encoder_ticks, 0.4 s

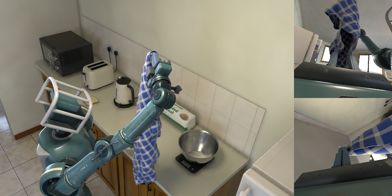R joints 134 4 -39 10 143 -78 71, 448 -42 876, -8 96 27, -37 23 -90, 2. L joints 7 14 -10 107 141 -59 -87, 409 76 298, 11 -76 64, -99 -14 0, 28. Torso joints 495. Camera 351 -957 1321, 6 82 -57, 100 -6 2
3567,2097,1599,2164,3678,1158,2853,2,2130,2206,1934,3268,3651,1371,1062,28,495

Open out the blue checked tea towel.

3567,2098,1599,2166,3678,1158,2853,0,2161,2188,1902,3288,3618,1425,1087,28,495
